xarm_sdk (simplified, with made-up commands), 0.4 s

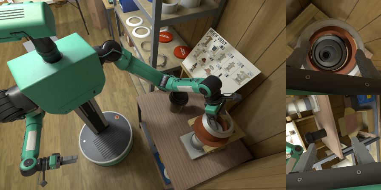R 287 -219 922, 38 81 -44, -22 -38 -90, 68. L 683 451 1152, 57 9 -82, 18 -98 2, 89. Base. Camera 665 -17 1813, -43 35 -83, 65 76 -1
right.set_servo_cartesian([286.6, -218.8, 922.1, -115.9, 1.8, -26.1])
right.set_gripper_position(528)
left.set_servo_cartesian([683.4, 450.7, 1152.3, 178.5, -35.0, 11.4])
left.set_gripper_position(688)
base.move(0.0, 0.0, 0.0)

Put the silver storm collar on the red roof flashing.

right.set_servo_cartesian([286.5, -218.8, 922.1, -115.9, 1.8, -26.1])
left.set_servo_cartesian([683.7, 451.2, 1121.0, 178.5, -35.0, 11.4])
left.set_gripper_position(729)
